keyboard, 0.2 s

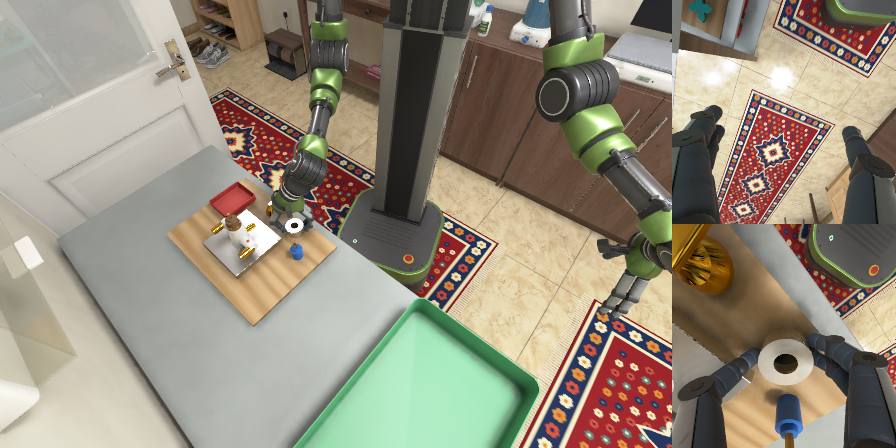R -169 797 587, 0 100 0, 98 0 18, 51, tips 0 -34 144, 12 33 146, -12 35 147. L 568 688 329, 0 100 0, 41 0 91, 126, tips 0 75 145, 12 -74 147, -12 -74 147. Base. Camera 828, -4 80 60, 100 5 0

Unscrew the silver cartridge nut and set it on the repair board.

R> r5 z2 thumb 0 -1 0
